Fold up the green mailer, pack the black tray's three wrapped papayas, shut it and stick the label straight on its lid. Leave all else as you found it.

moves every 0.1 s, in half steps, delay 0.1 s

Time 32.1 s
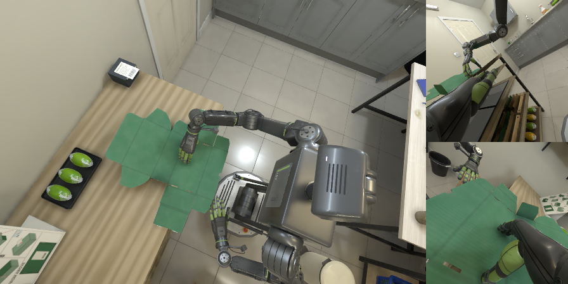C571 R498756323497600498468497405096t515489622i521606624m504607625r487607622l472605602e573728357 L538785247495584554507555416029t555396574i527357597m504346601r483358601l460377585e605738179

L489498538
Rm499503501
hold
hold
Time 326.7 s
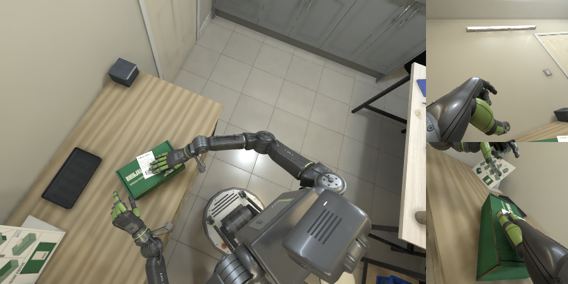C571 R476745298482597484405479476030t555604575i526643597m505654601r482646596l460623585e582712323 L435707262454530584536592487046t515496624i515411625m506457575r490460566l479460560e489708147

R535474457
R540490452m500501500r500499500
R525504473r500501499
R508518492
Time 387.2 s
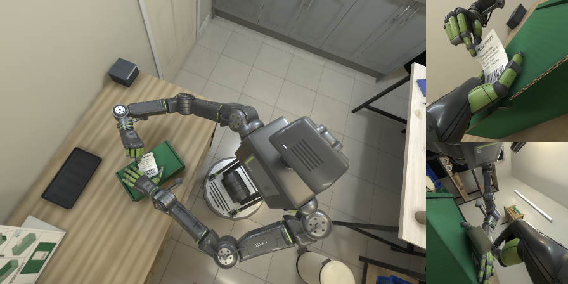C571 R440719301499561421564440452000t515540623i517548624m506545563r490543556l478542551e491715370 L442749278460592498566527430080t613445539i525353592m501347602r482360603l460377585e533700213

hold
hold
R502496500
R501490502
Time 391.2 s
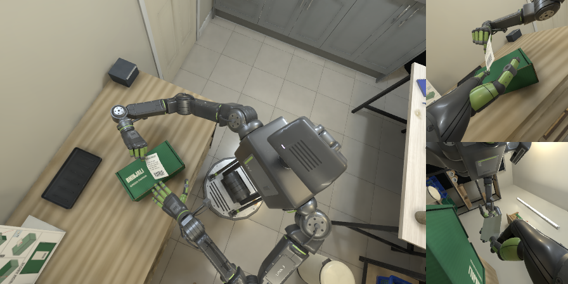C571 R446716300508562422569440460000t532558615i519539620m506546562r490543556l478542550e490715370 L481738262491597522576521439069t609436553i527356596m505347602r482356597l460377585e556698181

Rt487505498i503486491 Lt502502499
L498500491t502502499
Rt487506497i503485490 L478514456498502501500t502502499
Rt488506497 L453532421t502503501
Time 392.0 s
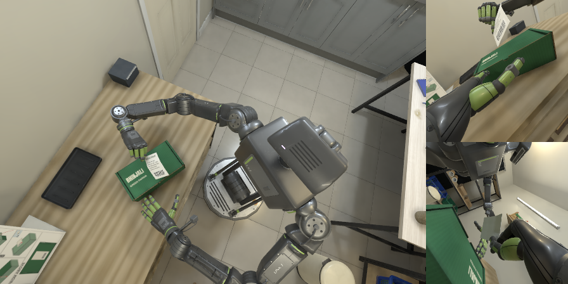C571 R446716300508562422569440460000t532558614i519538619m506546562r490543556l478542550e490714370 L466755247489597522574523437075t612442555i527356596m504347602r482355597l460377585e555705185

L481520518t499500502
L481506520500500502500t499501503
L478500523t499500502
R502498500500500502500 L473498528500502502500t499499500
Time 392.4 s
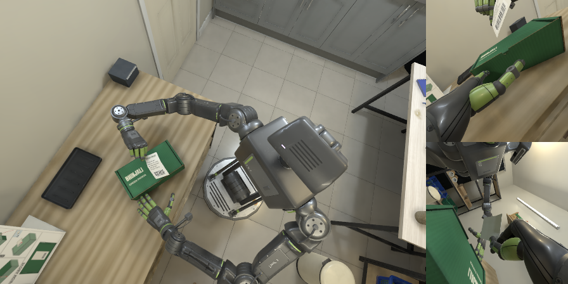C571 R446716300508562422569440460000t532558614i519538619m506546562r490543556l478542550e490714370 L462758250488597522574524437075t611442558i527356596m504347603r482355597l460377585e552707189

R497500505497500505500 L468496529500504502500t500499500m501500500
R494502509493502511500 L469496527500506500500t500499500m502500500
R493504511492502515500 L472496524498506500500t500500499m503500500
R495504513494502517500 L475496519498506500500t501501499m504500500
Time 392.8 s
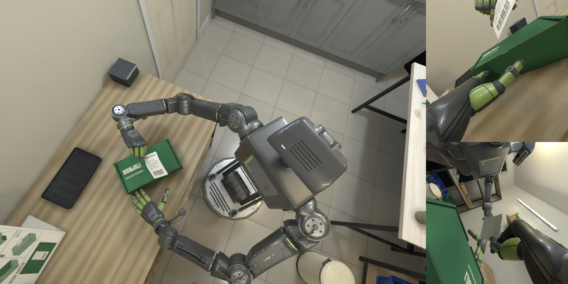C571 R444716301504559420572442461000t532558614i519538619m506546562r490543556l478542550e491715370 L455758256488597523572524435073t610441558i527356596m504349604r482355597l460377585e546707196

R495504513494502515500 L481496512500506500500t501501499
R495504511492502515500 L491496504500508500500t500500499m503499499
R493504511492502515500 L513492487498508500500t500501500m501498498
R493504511492502515500 L533484473498508500500t500500501m499497497
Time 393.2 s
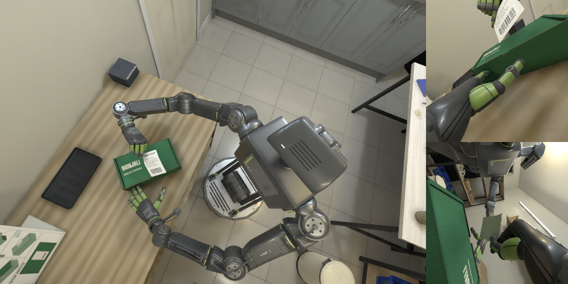C571 R442718305496555416578450463000t532558614i519538619m506546562r490543556l478542550e492716371 L452757257489597523569524431073t611441557i527356596m507349604r482355597l460377585e542707202

R495502511492502515500 L542472469500508500500t500499500m498497497e523488454
R495502511494502515500e502498507 L544460478500508498500t500499500
R493504513494502515500e501496506 L546442490499508494500t500501500m499500500
R493504513493502513500 L544432498498508491500t500501501
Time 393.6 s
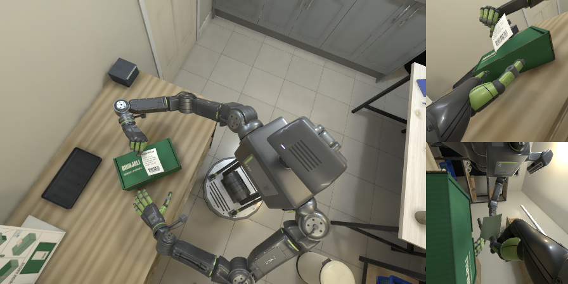C571 R440719307489550414582456464000t532558614i519538619m506546562r490543556l478542550e493716372 L460751252492597524565523428075t611441557i527356596m505346601r482355597l460377585e547705194

R496502507496502507500 L529454501
Lt500499500
L504498499t500499500
Lt500500501
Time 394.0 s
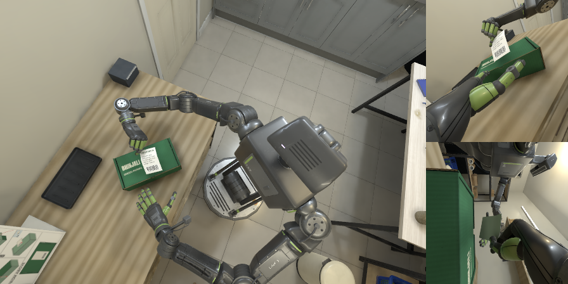C571 R438720308486547413584459464000t532558614i519538619m506546562r490543556l478542550e493716373 L465744252495597523564520426075t611442558i527356596m505347602r482355597l460377585e548700189

R504496499 Lt500502502
hold
R502500500500498502500 L511496507t500501501
R498504500497492505500 L526494521500498500500t499499500
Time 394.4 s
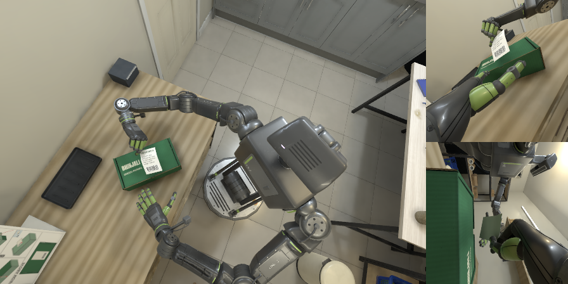C571 R438720308486547413584459465000t532558614i519538619m506546562r490543556l478542550e493716373 L465744253495597523564520426076t611443560i527356596m505347602r482355597l460377585e548700189

R496508499496488507500 L536492531500496500500
R496508499498488508500 L539492534500496500500t499499500
R499508498498488510500 L539492534500496500500t499499500
R498508500498486510500 L539492534
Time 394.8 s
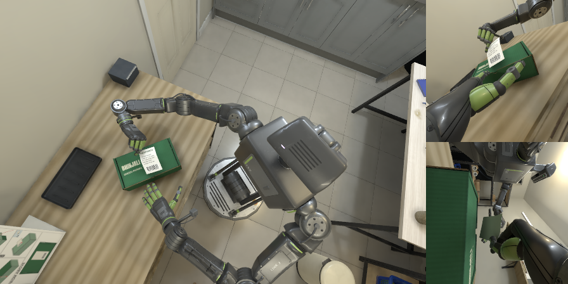C571 R437721308491545411588462472000t532558614i519538619m506546562r490543556l478542550e490715369 L472743259495597523566520428075t610442560i527356596m504347602r482355597l460377585e550699186

R496508499498486508500 L539492534500496500500e504490493
R496506499498488508500 L537492534e501488494
R498504500499490506500 L531492526500498500500t501500499
L518496512t501501499
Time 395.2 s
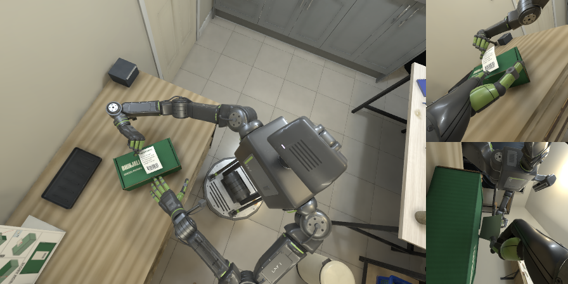C571 R436724308497542409593468482000t532558614i519538619m506546562r490543556l478542550e486713364 L479741266494597522568520429074t609441560i527356596m505347602r482355597l460377585e551698185

R502498499 Lt501501499
Lt501501499
hold
hold
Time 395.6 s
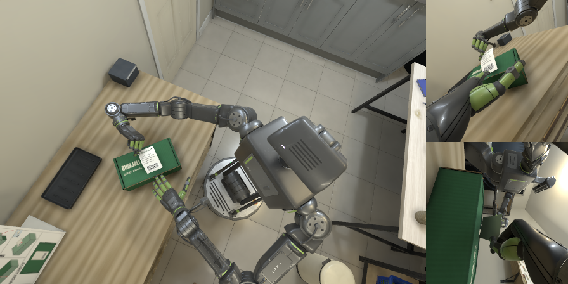C571 R436724308498542409593468483000t532558614i519538619m506546562r490543556l478542550e485712362 L480741267494597522568520430075t611442558i527356596m504347602r482355597l460377585e551697184

Lt501500499
R506496499
hold
R504496501 Lt500502502
hold
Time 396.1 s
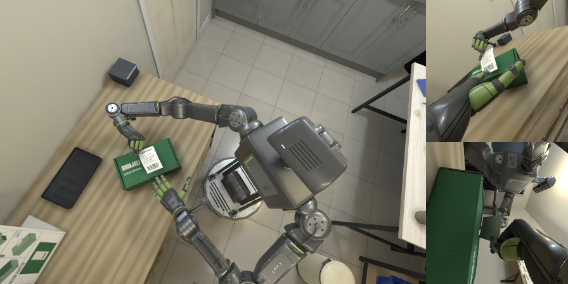C571 R436724308498542409593468483000t532558614i519538619m506546562r490543556l478542550e485712362 L480741267494597522568520429075t611442558i527356596m504347602r482355597l460377585e551697184

Lt499501502
Re497494503 Lt499499501
R501496494500498502500e493486502 Lt499498501
R499496494499496504500e488480497 Lt499498501
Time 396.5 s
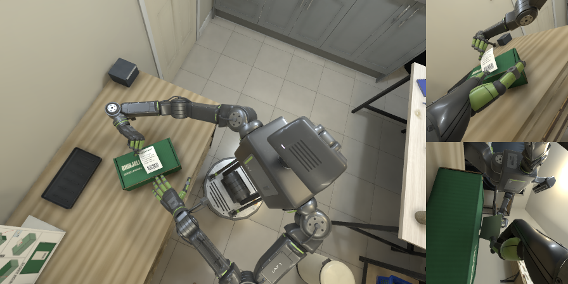C571 R436724308498542409593468483000t532558614i519538619m506546562r490543556l478542550e485712363 L480741267494597522568520429076t611443560i527356596m504347602r482355597l460377585e551697184

R500500498497496503500e489484495 Lt499499500
R501506502e495490497
R501510504e496494499
R501508504e496494499 Lt500499500
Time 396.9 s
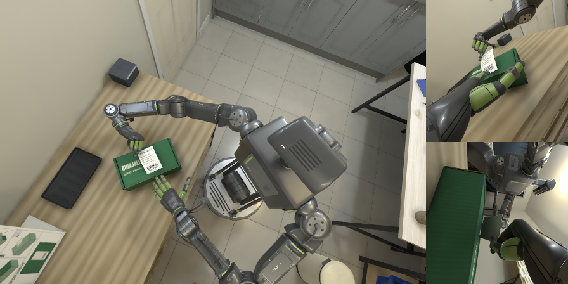C571 R435725308499541409594469486000t532558614i519538619m506546562r490543556l478542550e484709363 L480741267494597522568520429074t610441560i527356596m504347602r482355597l460377585e551697184

R503508503e497496497
R504506501500500500500e497494497 Lt500500499
R504506501e497496495 Lt501501499
R501506502498500500500e495496495
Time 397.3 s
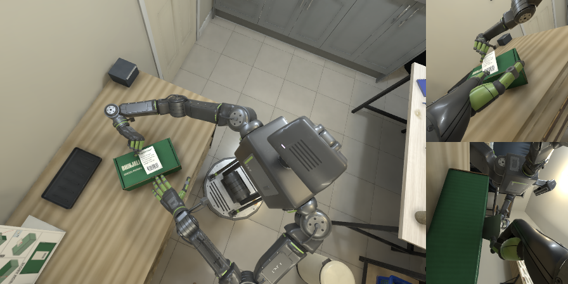C571 R435727309500541409594469486000t532558614i519538619m506546562r490543556l478542550e483708363 L480741267494597522568520429074t610441559i527356596m505347602r482355597l460377585e551697184

R502506500e495496495
R504506501e497496497
Lt500501500
hold
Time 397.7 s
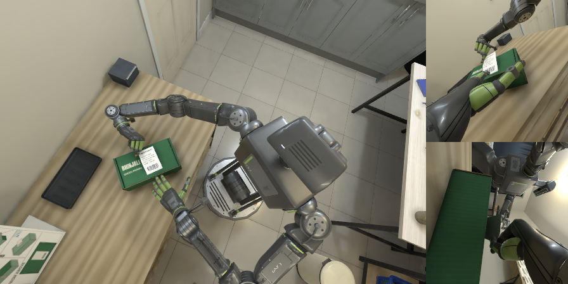C571 R435729309500540408594469486000t532558614i519538619m506546562r490543556l478542550e483707363 L480741267494597522568520429075t611442559i527356596m504347602r482355597l460377585e551697184

Lt500500501
Lt499499500
hold
R504498501500502500500 Lt499500500
R506500501500504500500 Lt500499500
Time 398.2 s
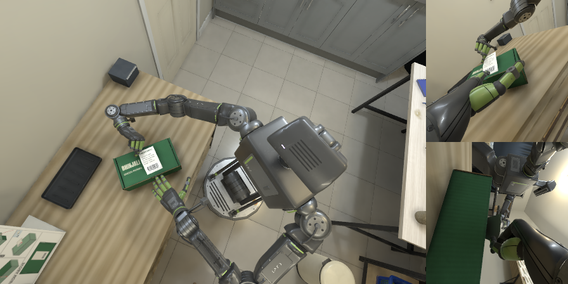C571 R435729309499540408594469486000t532558614i519538619m506546562r490543556l478542550e483707364 L480741267494597522568520429075t610441559i527356596m504347602r482355597l460377585e551697184

R508500502500504500500 Lt500499500
R508500502500504500500
Lt501501499
hold
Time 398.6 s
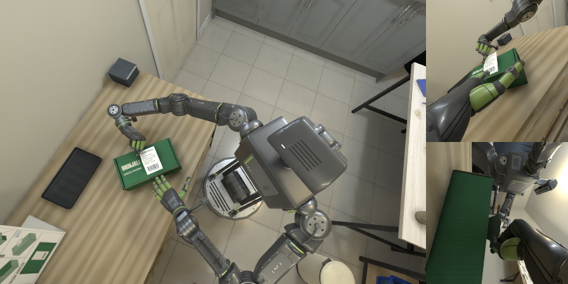C571 R436730310497540408593468483000t532558614i519538619m506546562r490543556l478542550e485708366 L480741267494597522568520429074t610441559i527356596m504347602r482355597l460377585e551697184

hold
L487496528498502500500t501501499
L473496553497506497500
L471496559497508497500
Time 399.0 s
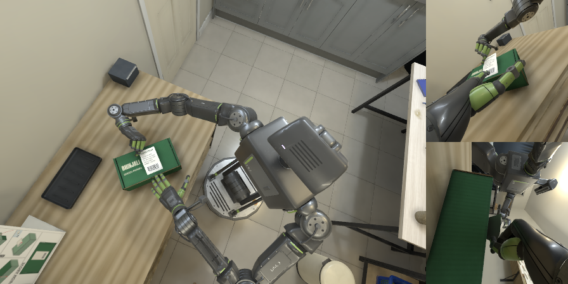C571 R436730309497540408593468483000t532558614i519538619m506546562r490543556l478542550e485708366 L478741271495597522567519428075t611442558i527356596m504347602r482355597l460377585e550697186

L479496546498506500500t500501501
L487500530t499501502
L494506515500500500500t499500502
L500516508t499499501
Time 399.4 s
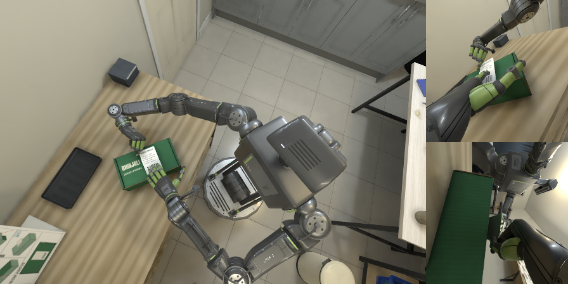C571 R435730310497540408593468483000t532558614i519538619m506546562r490543556l478542550e485708366 L473741280497598520565517426076t611443559i527356596m504347602r482355597l460377585e542697196

L501520504t499498500
L501522502
L502520500
L502518499500500502500t500500499
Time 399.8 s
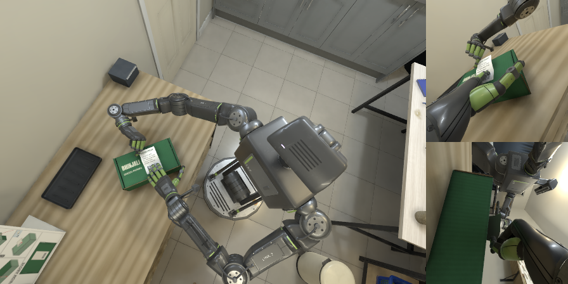C571 R435730310497540408593468483000t532558614i519538619m506546562r490543556l478542550e485708366 L473746281497598521565517426074t610441559i527356596m505346601r482355597l460377585e541699198

L503518497498502501500
L503520497t501501499m499503504r501501502
L502522499m499506507r501503505e496502507
L502518499497500497500m498508509l501501501
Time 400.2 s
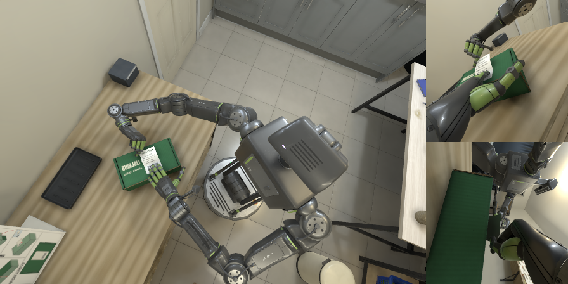C571 R436729309497540408593468483000t532558614i519538619m506546562r490543556l478542550e485708366 L473748281494597522564520426077t610442558i527356596m505343598r483352594l460376584e542702198

Lt501500499i499501502m497509510r500508509l501501502
Lm497509510r499504505l501502503
Lm496509510r498502502l500503504
Rt489506498i503486491m500500501l500500501 Lt500501501i500500499m496509510r497501500l500502502
